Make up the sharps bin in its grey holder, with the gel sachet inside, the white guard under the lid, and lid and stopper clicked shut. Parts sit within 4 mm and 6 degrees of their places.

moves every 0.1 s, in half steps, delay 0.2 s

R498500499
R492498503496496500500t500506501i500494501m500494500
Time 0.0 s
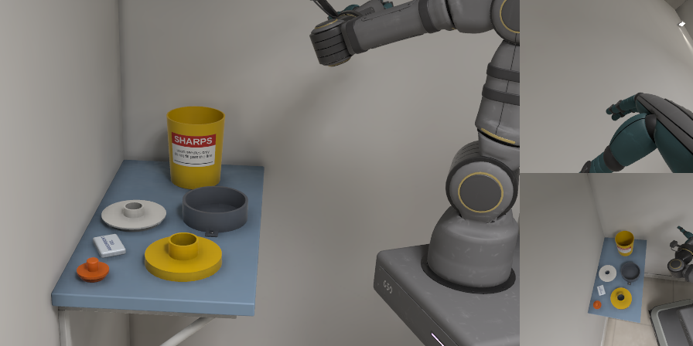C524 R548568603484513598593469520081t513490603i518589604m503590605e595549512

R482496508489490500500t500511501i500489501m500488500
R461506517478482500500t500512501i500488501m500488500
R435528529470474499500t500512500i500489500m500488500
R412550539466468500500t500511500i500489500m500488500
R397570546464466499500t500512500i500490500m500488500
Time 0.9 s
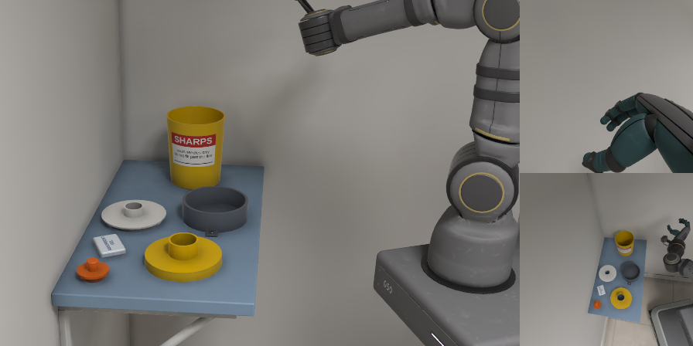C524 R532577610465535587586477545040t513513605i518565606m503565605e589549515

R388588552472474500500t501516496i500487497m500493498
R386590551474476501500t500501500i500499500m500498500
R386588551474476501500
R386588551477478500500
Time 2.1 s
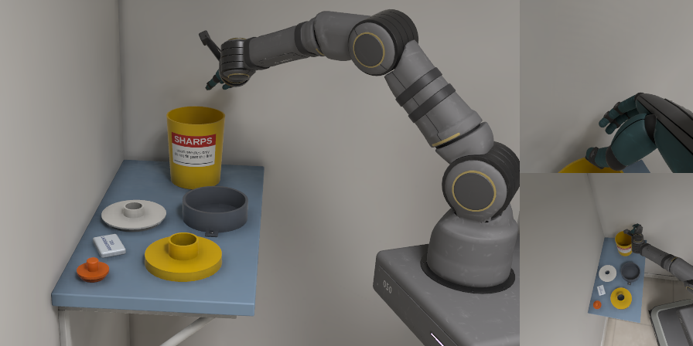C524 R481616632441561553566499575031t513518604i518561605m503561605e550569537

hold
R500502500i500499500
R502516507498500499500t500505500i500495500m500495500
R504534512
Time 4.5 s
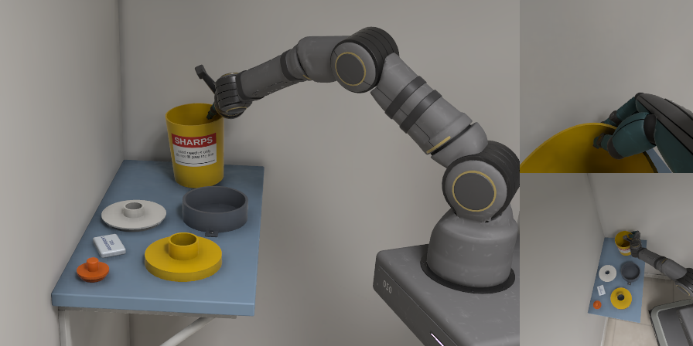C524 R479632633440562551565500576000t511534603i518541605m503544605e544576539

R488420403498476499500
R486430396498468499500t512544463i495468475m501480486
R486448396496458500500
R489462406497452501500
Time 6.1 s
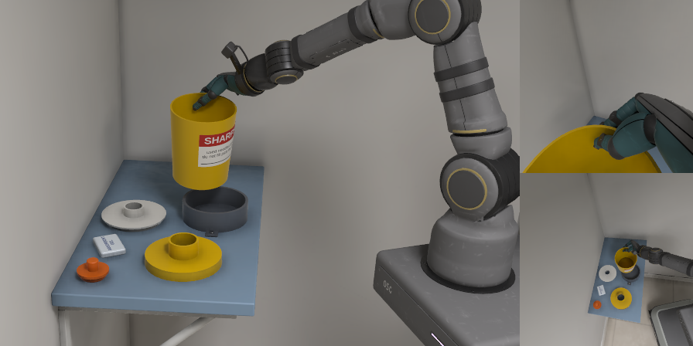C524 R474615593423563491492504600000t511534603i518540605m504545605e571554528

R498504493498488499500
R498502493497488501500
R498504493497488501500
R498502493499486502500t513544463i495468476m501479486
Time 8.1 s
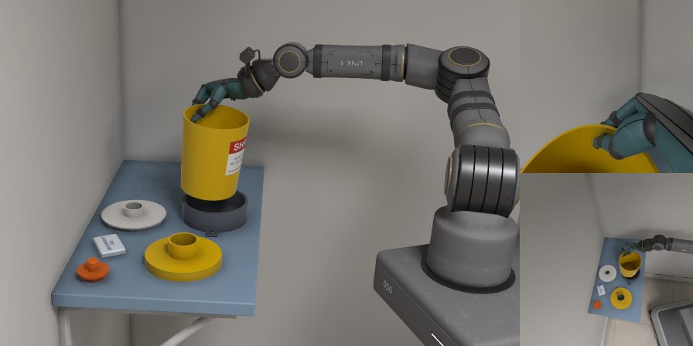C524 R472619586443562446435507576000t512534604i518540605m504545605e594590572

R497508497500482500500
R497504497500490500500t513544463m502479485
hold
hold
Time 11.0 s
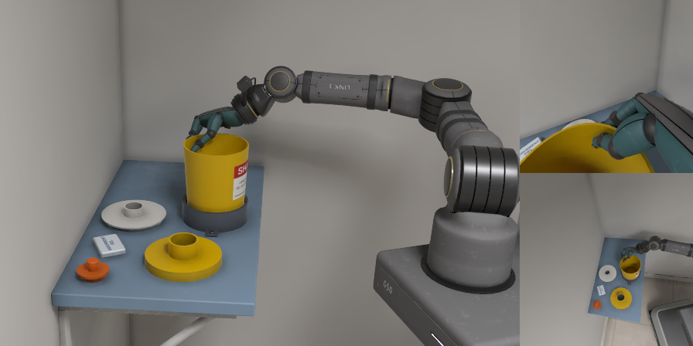C524 R472635586455562436425512565000t513533604i518541605m503544605e589606577

R499478497t500499500i500501500m499502500
R499458497t500500499i500502500m499502499
R499442497t501499499i500503499m499503499
R498434499t500493499i500512499m499508500
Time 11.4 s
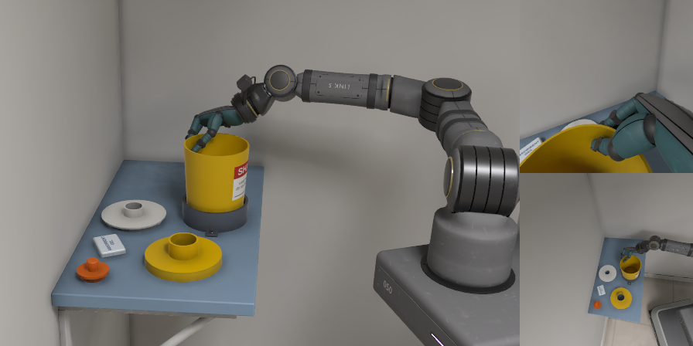C524 R472634586455562436425513565002t512530604i518543605m504546605e589605577

R499436497t500489500i500514500m500511500
R499454497t500492501m500508501
R499472497
hold
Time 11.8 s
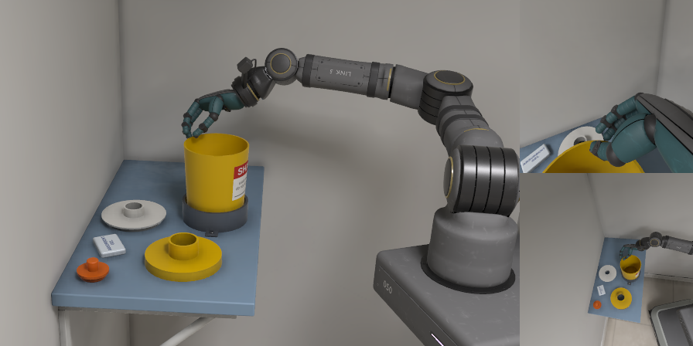C524 R472626586455562436425513565012t513526604i518549605m503551605e589601576

Rt500501500i499500500
R498500499t500501500
hold
B498496500
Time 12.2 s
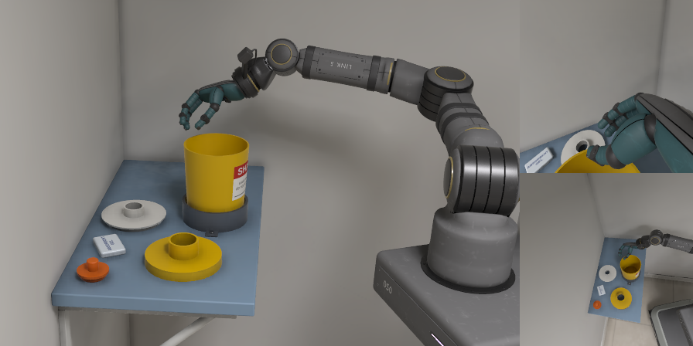C524 R472622586455562436425513565024t513521604i518557605m503557605e588600576

B494484500
B488469500
B484458500
B484457500
B488466500
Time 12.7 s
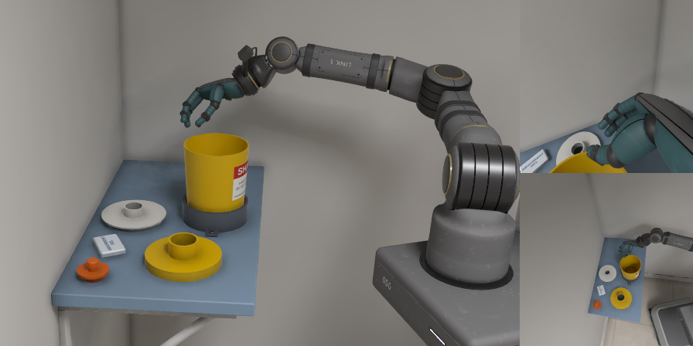C524 R472621591455562436425512565024t513521605i517557605m503557605e588600582

B494483500
hold
hold
hold
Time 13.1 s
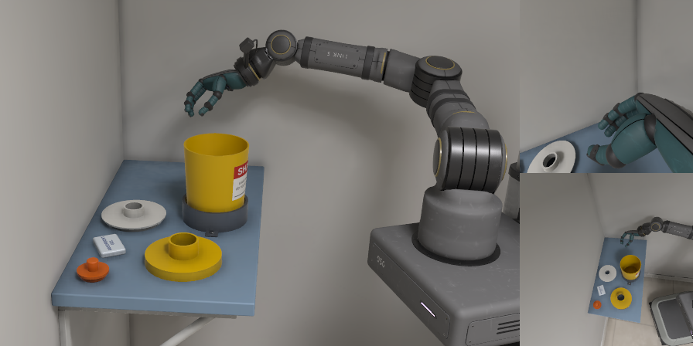C524 R472622608455562435425513565024t513521605i517557605m503557605e589600596

hold
hold
hold
hold
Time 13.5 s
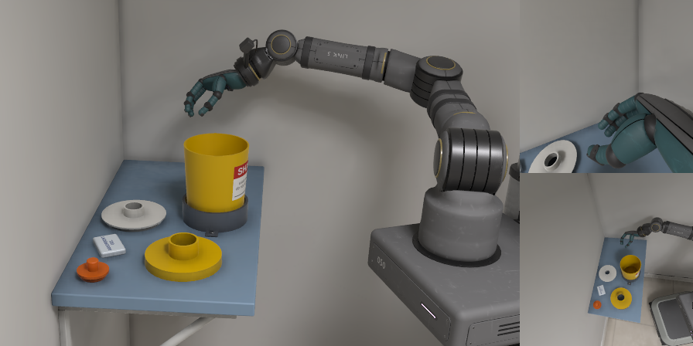C524 R472622606455562436425513565024t513521605i517557605m503557605e589600596

Rt500497500i500504501m501498498
Rt500488502i499514502m501488490
Rt500477501i497524501m501482476
Rt500474499i496526498m501485467
Rt500480497m501492473
Rm501498483
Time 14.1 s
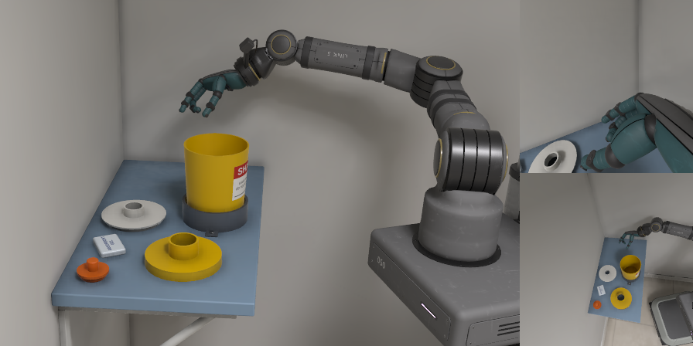C524 R472622606455562436425513565042t513504606i516577607m504541587e589600596

hold
Rm500500495
R497498497t500502501i499498501
R487488478504496500500t500507501i499496500
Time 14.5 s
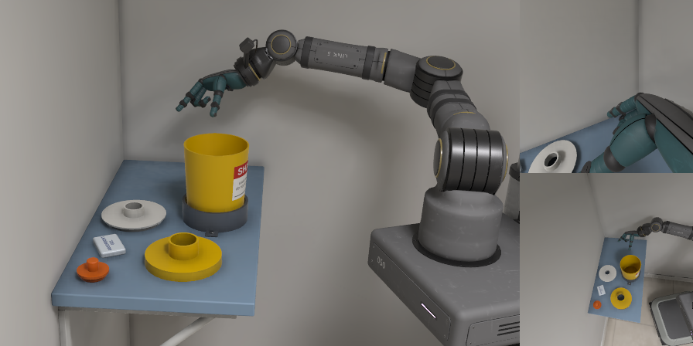C524 R472622606455562436425513565059t513490603i513586605m505537565e589600596

R474478451511490498500t500516504i500488503m500500499
R456474419523482496500t500501500i500499500m500499500
R444478395532476495500t500503500i500497500
R437492386538470495500t501521501i501476500m500500499
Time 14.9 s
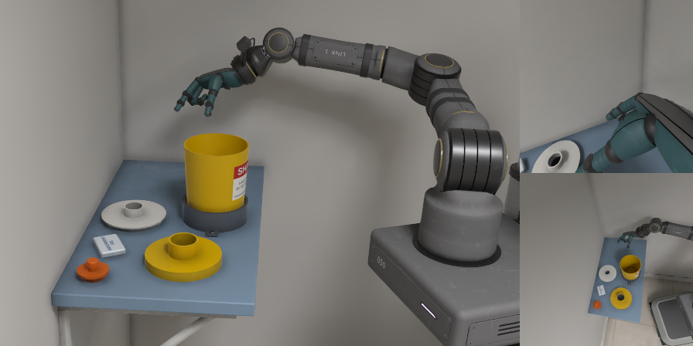C524 R470620602457564436423511563047t513499606i513580607m505537562e588599596

R437506384540468496500t500498499i500505498m500501500
R441522392541466494500t500507500i500500499
R446532396541466494500t499497499i499506498m500500501
R447540403541466494500t500504498i500499497
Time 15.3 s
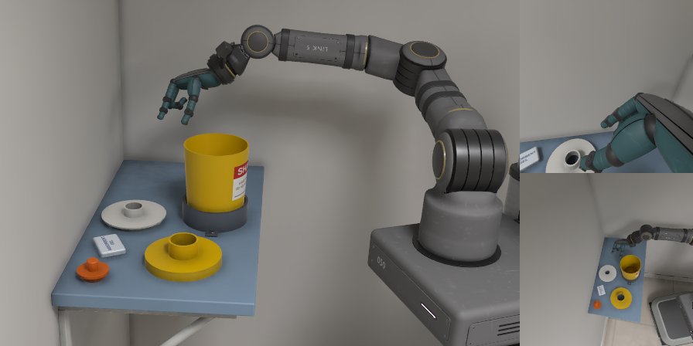C524 R462619586468577445414502552035t513505606i513569608m505537562e579593593

R450546406543466495500t500496498i500506497
R453552411543466495500t500490499i500513498
R454556412543466495500
R457562415541466494500
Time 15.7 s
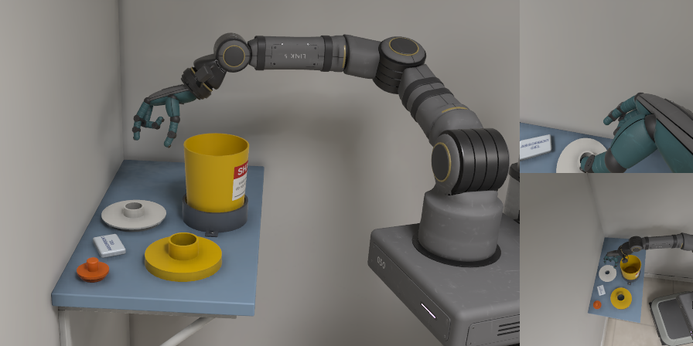C524 R454626571480589458406495535037t513505604i513573605m505537563e568590589

R458564420541466494500i500502500
R461566423541466494500
R462568426543466495500
R465570429543468495500
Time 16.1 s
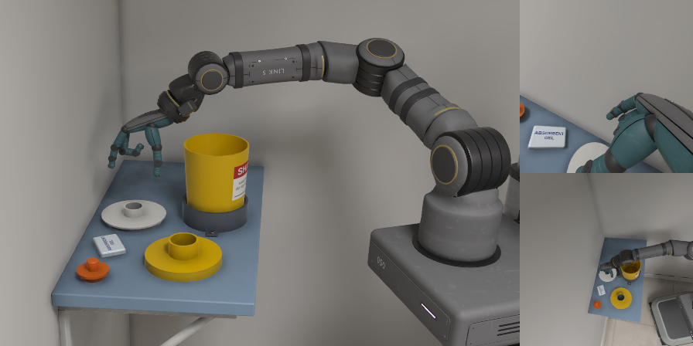C524 R447636558489597476401492515050t513497604i513582605m505537563e557590583

R468572432543468495500
R470572439541468494500
R473570447540468496500
R480562458536470496500
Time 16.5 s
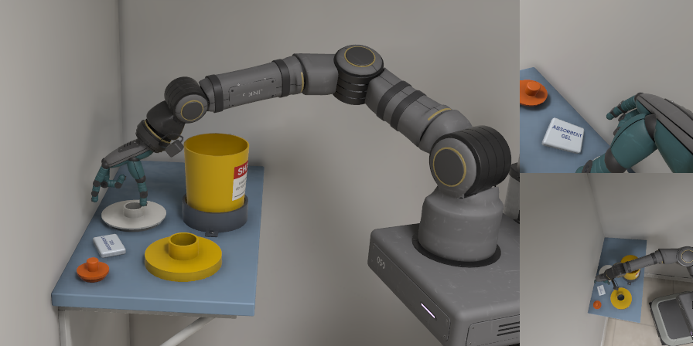C524 R443646549494600495400494498050t513497604i513582605m505537563e547592576

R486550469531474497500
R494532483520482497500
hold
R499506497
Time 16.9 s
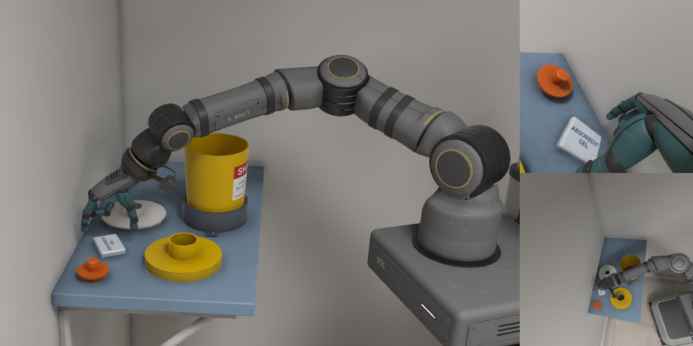C524 R439656542496599514402498481050t513497604i513582605m505537563e539595569

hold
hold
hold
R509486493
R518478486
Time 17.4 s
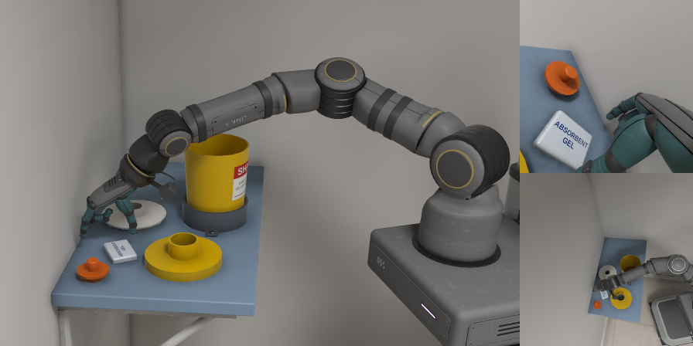C524 R439658542496598519403500476050t513497604i513582605m505537563e538596567

R530488477
R534506472
R528516478
hold
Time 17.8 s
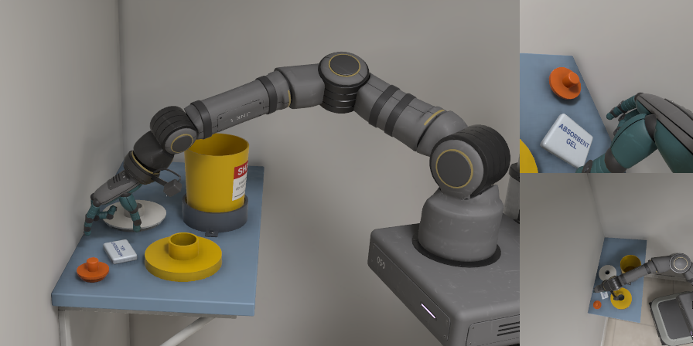C524 R441656540496598519403500477050t513497604i513582605m505537563e539594568

hold
hold
hold
R499510497499498502500t500503500i500497500
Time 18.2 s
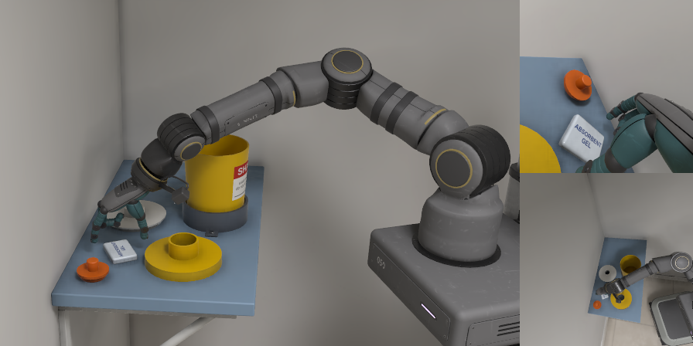C524 R444658537496598519403500476050t513497604i513582605m505537563e541592568

R497522497t500508500i500491500
R499532497t500512500i500487500
R498532499t500511500i500488500
R500526500t500509500i500495500
R500518500t500502500i500496500
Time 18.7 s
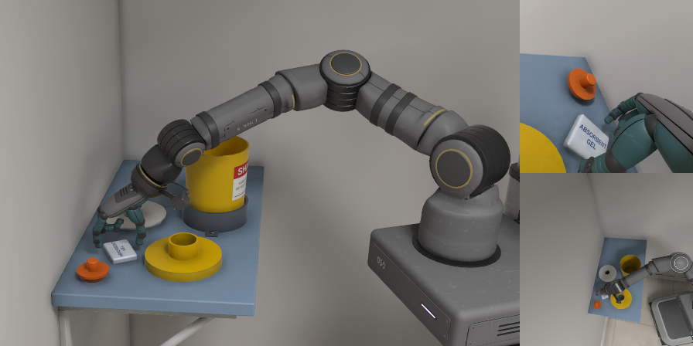C524 R444661537495598518403499476036t513506605i513571605m505537563e540593568

R500510500t500502500
Ri500495500m500500499
Rt501507499i501490499m500500497
Rt501512499i501486498
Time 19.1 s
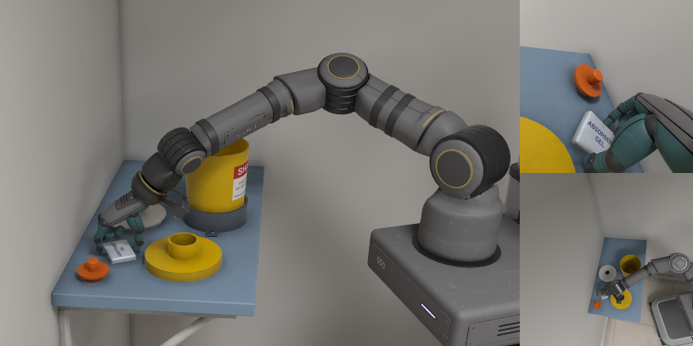C524 R444664537495598518403499476029t512510605i513567605m505537563e540595568

Ri501488498m500500497
Rt501515498i501486498m500500497
Rt500511499i501489499
R500498500t500507499i501492499m500500497
R501482503t501505499i501494499
R506462507t501504499i501495499m500500498
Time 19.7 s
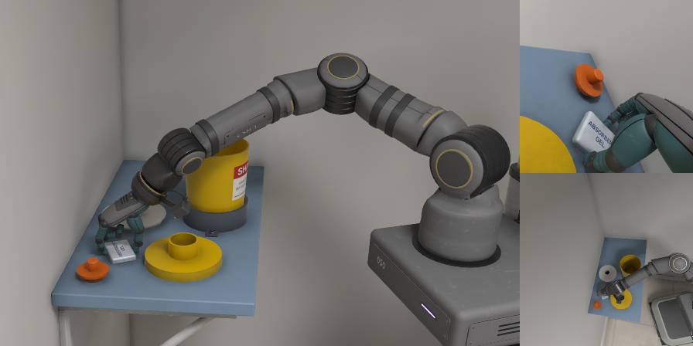C524 R444664537495598518403499476026t513512605i512564605m505537558e540595568

R517430517499502497500t500504500i500497500
R529404530499504497500t500503500m500500501
R542386542498508495500i500497500m500500502
R549376551496510494500m500500503
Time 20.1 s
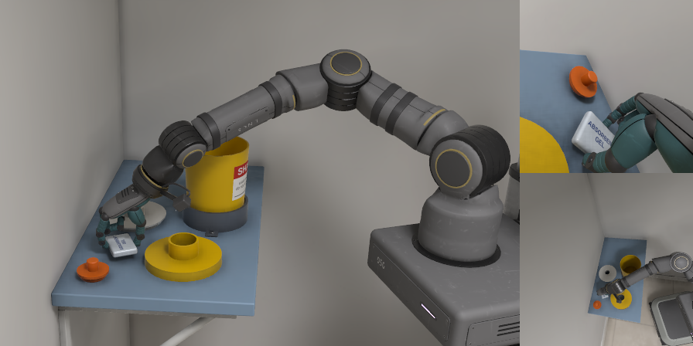C524 R445660538495598518403499476027t513511604i513564605m505537555e541592569

R553374557495514492500t499502500i500497500
R557374563494518489500m500500502
R563382569490522486500m500500502
R570392576489526483500t500502500
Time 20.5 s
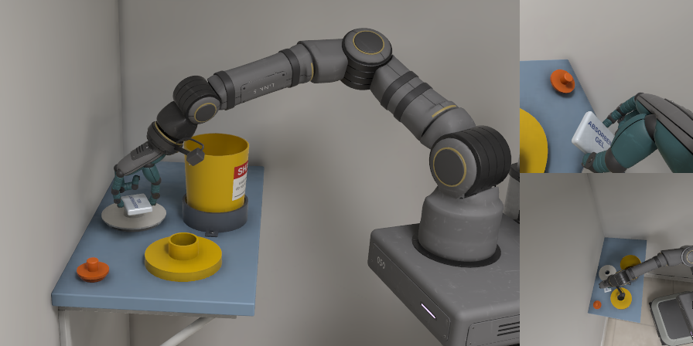C524 R452642545498599517402501481028t513511604i512565606m505537558e550583573

R580412586488530480500
R588434596486534480500
R594466600486532480500m500500501
R594492602487530482500
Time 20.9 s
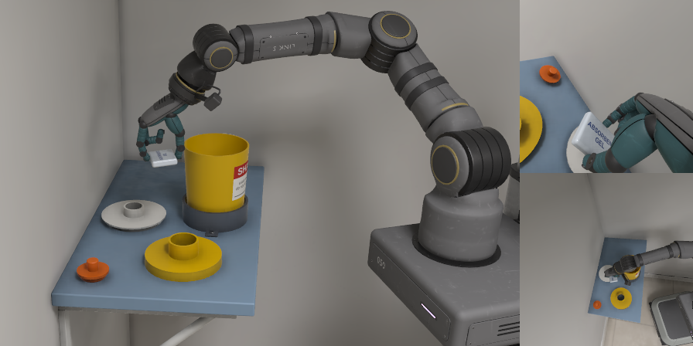C524 R461626555506599512401507491028t512510605i512565606m505537560e561576576

R583512590490522486500
R567518572494516489500
R543516544497510492500
R521510523i500498500
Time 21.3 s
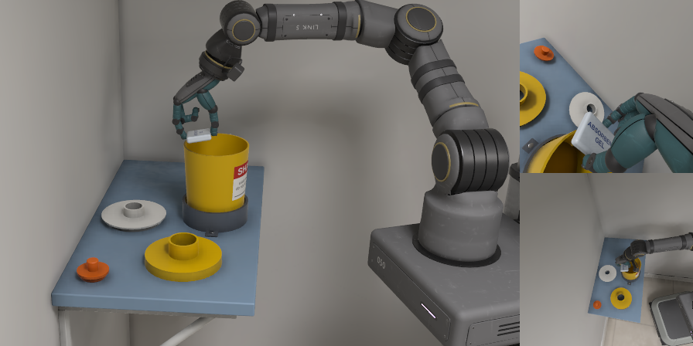C524 R477621572518598502402518508028t512510605i512565606m505537560e573574580

hold
hold
R500500500
hold
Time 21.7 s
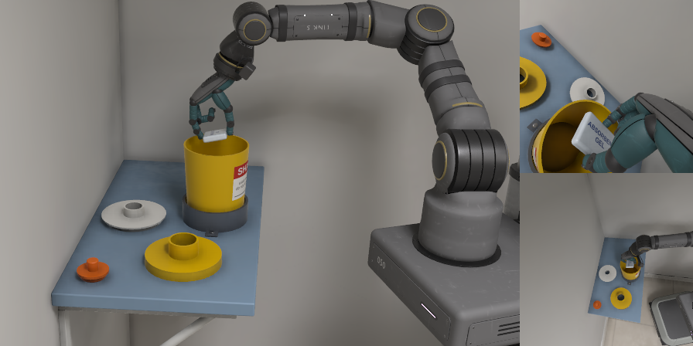C524 R483623577521598500403521512029t512510605i512565606m505537561e577574582

R500508500
R499526497
R499552497
R501578498
R500598500
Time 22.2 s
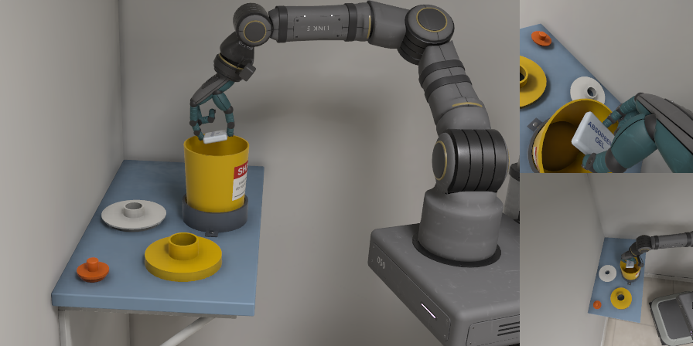C524 R483623577521598500403521512029t512510605i512565606m505537561e577575582

R500612500
R499612497
R499606497
R499592497
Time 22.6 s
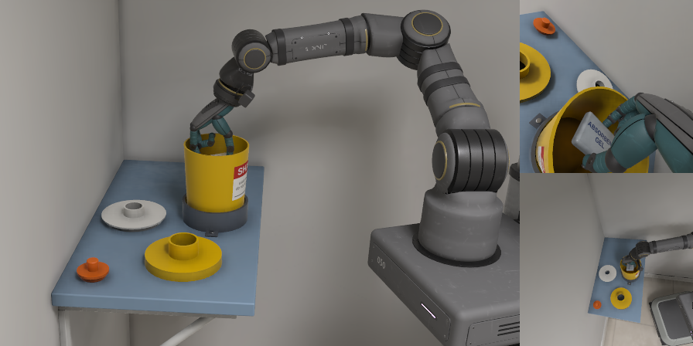C524 R483637577521598500403521513029t512510605i512565606m505537561e576578584

R501578498
R500562500
R501548498
R498532499
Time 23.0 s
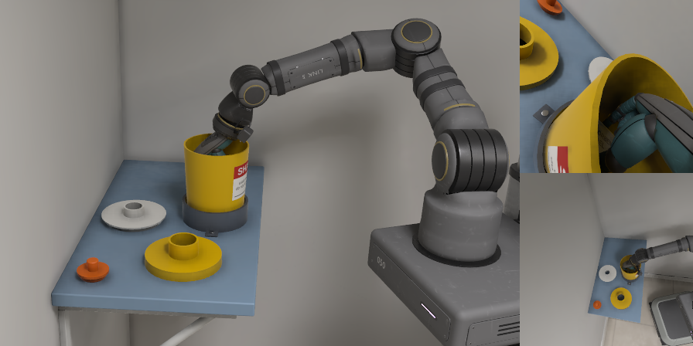C524 R483653577521598500403521512029t512510605i512565606m505537561e574582586

hold
R498506499
hold
hold
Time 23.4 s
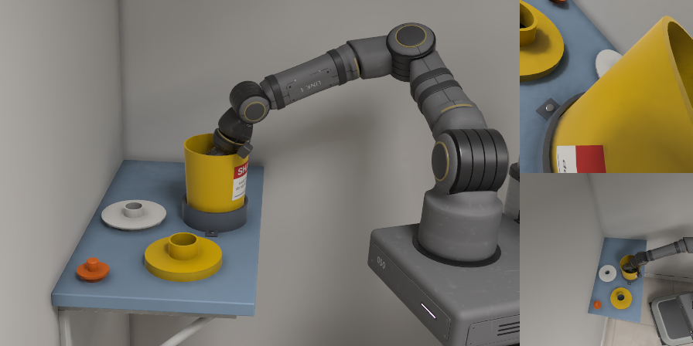C524 R483659577521598500403521512029t512510605i512565606m505537561e573584587

Rt500502500
R500496500t500501500i500499500
R500484500t500499500i500501500
R500470500t500498500i500502500
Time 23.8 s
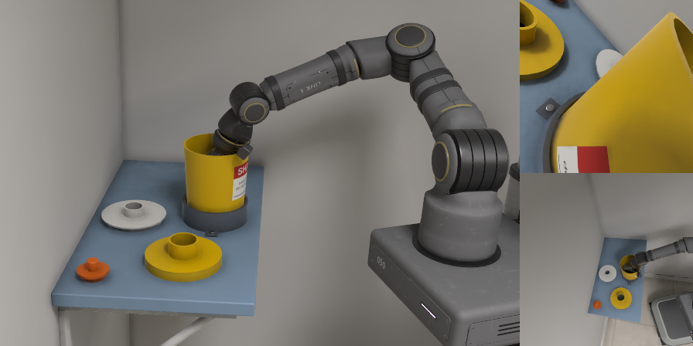C524 R483660577521598500403521512029t512510605i512565606m505537561e573584587

R500448500t500498500i500502500
R498426499t500497500i500502500
R500404500t500499500i500503500m500500501
R499388497t500502500
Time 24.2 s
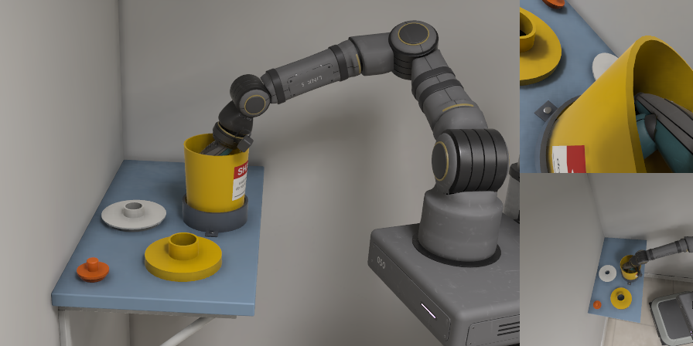C524 R483655577521598500403521512031t512508605i512567606m505537561e574583587

R498380499m500500501
R498380499t501502500i501500500m500500501
R501390498
R501408498
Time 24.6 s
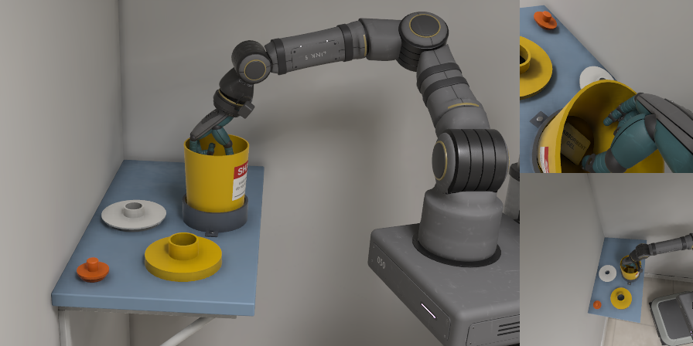C524 R483638577521598500403521512032t512509605i512570606m505537562e576578584

R501438498i500500499
hold
hold
hold
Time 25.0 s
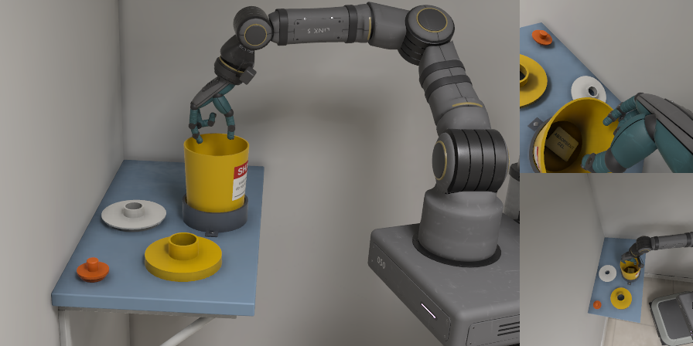C524 R483625577521598500403521512031t513509605i513569606m505537562e577575582

hold
R493498495499508504500t500497500i500503500
R488498491496516509500t500493500i500507500
R483496483495528518500t500493500
R479496477493536523500
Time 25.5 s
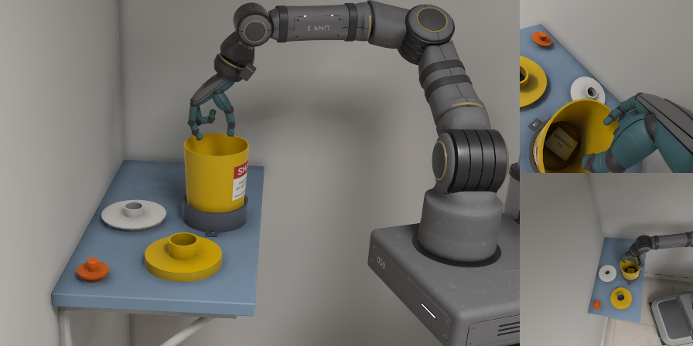C524 R483623577521598500403521512031t513509605i513569605m505537562e577574582

R478494474494542526500
R478492472494544528500
R481492476494544528500
R481490476492542527500
